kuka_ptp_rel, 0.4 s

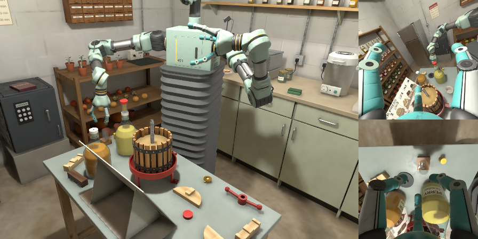R joints 72 67 -98 111 -133 80 79, 419 -376 162, 8 -1 -100, -61 79 -6, 53, tips 0 -34 147, 30 17 147, -30 17 146. L joints 54 37 0 104 -90 102 -140, 446 177 637, 4 -100 -7, -99 -5 10, 142, tips 0 82 147, 71 -41 147, -71 -41 147. Torso joints 493. Base. Camera 1430 562 806, -82 -37 -43, -42 91 2

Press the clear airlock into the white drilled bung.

R: PTP_REL {A1 -0.92, A2 -0.41, A3 -0.32, A4 -1.48, A5 1.12, A6 -0.37, A7 -1.16}
R: GRIP(52.5)
L: PTP_REL {A1 -0.01, A2 0.01, A3 0.03, A4 0.06, A5 0.01, A6 -0.01, A7 0.04}
